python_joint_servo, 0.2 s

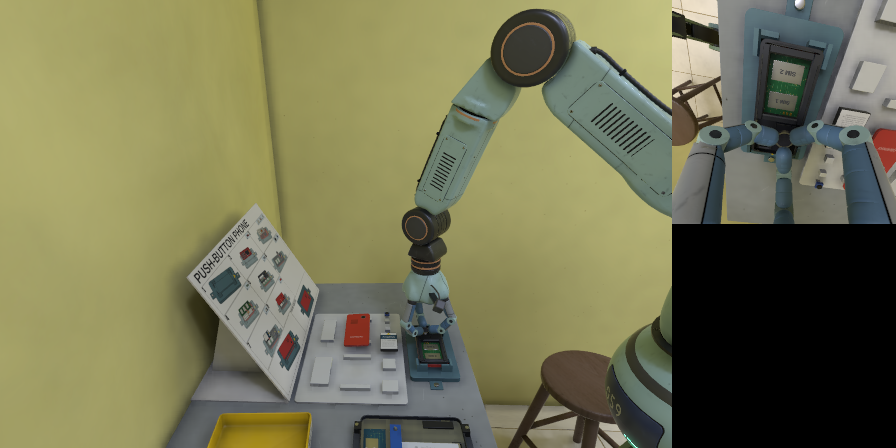R joints 28 33 117 9 23 -17, 357 -211 37, -1 0 -100, 94 -33 -1, 15, tips 0 -15 132, 14 8 132, -14 8 132. Torso joints 268. Base. Camera 449 570 573, 11 -93 -34, -99 -9 -6
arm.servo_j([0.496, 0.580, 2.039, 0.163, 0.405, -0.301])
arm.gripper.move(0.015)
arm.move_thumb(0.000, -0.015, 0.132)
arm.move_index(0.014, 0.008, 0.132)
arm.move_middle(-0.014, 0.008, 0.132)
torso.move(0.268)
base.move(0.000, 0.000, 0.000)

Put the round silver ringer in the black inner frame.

arm.servo_j([0.493, 0.589, 2.038, 0.166, 0.396, -0.302])
arm.gripper.move(0.000)
arm.move_thumb(0.000, -0.012, 0.130)
arm.move_index(0.010, 0.005, 0.129)
arm.move_middle(-0.009, 0.005, 0.129)
